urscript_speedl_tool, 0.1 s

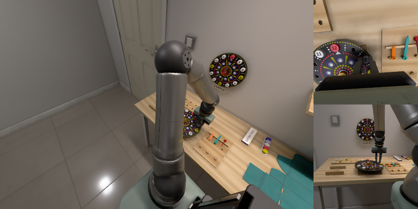R 276 619 425, 1 100 3, 67 1 -74, 19. Base. Camera 672, 0 72 70, 100 0 0

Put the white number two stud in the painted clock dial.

speedl(in_tool([-0.002, -0.002, -0.024, 0.00, 0.00, 0.00]), a=5)
rq_move(255)
set_base([0.000, 0.000, 0.00])
